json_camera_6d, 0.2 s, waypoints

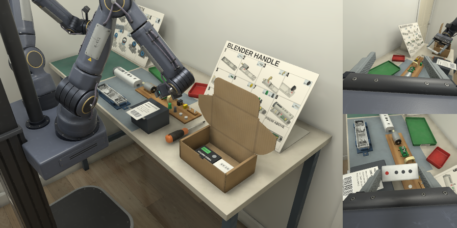R -13 -93 1256, -20 7 98, 90 -37 21, 85. L -256 -377 1473, 95 21 -23, -31 58 -75, 110. Base. Camera 766, -3 -83 -56
{"right": {"position": [-0.013, -0.093, 1.256], "rotation": [-0.380, -0.925, -0.013, 0.903, -0.374, 0.211], "gripper": 0.085}, "left": {"position": [-0.256, -0.377, 1.473], "rotation": [0.021, -0.785, -0.619, -0.311, 0.584, -0.750], "gripper": 0.110}, "base": [0.000, 0.000, 0.000]}

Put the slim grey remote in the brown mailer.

{"right": {"position": [-0.006, -0.064, 1.211], "rotation": [-0.378, -0.926, 0.004, 0.900, -0.366, 0.238], "gripper": 0.077}, "left": {"position": [-0.256, -0.377, 1.473], "rotation": [0.020, -0.785, -0.619, -0.310, 0.584, -0.750], "gripper": 0.110}, "base": [0.000, 0.000, 0.000]}
